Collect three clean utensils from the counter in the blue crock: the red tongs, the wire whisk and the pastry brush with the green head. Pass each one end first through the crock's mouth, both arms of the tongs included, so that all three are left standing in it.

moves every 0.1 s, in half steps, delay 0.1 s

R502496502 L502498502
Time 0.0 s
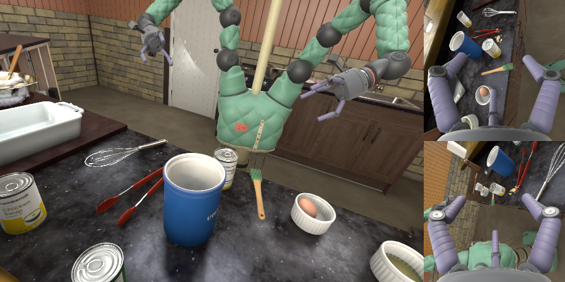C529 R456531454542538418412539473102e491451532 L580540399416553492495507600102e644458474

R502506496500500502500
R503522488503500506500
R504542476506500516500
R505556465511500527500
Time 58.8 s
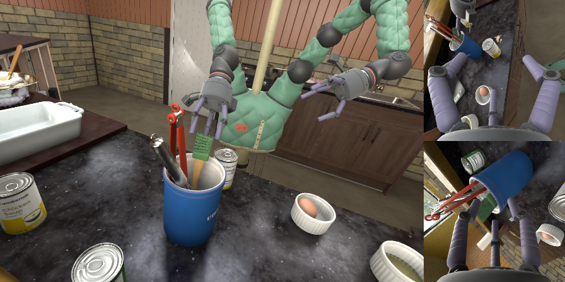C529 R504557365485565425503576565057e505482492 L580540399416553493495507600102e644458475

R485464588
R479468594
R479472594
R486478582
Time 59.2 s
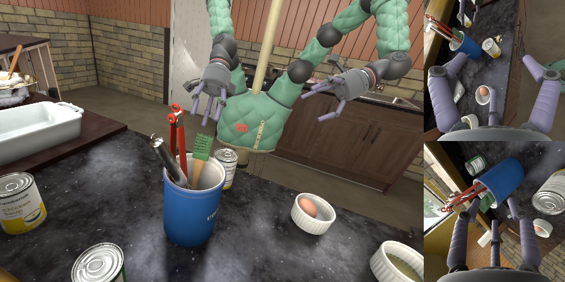C529 R502552377485565425503576565057e503478503 L580540399416553493495507600102e644458475

R490484563
R496490539
hold
hold
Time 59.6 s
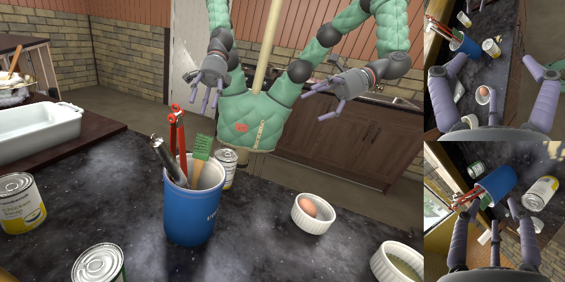C529 R500549389485565425503576565057e503475515 L580540399416553493495507600102e644458474

hold
hold
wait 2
R498496502
hold
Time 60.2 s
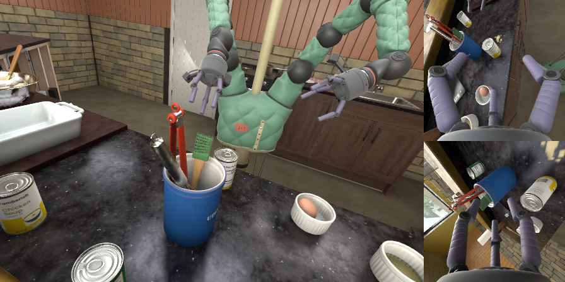C529 R500549389485565426503575566057e503474515 L580540399416553492495507600102e644458474

hold
hold
hold
hold
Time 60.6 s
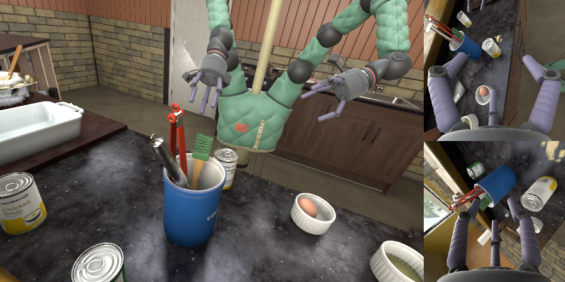C529 R500549389485565426503575566057e503474515 L580540399416553492495507600102e644458474

hold
hold
hold
hold
